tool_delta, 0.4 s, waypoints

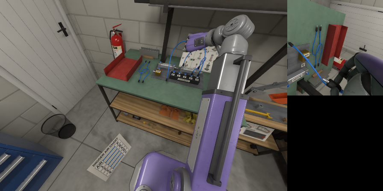R 269 250 558, 25 50 83, -96 27 12, 0, tips 17 36 104, 19 58 105, 7 32 69, -8 29 63, -17 31 56. Base. Head 20 50. Camera 1399, 0 77 64, 100 0 0

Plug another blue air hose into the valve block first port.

R504501503500500500501t501508495i502489494m500500500r499500499l501500501 B500500500
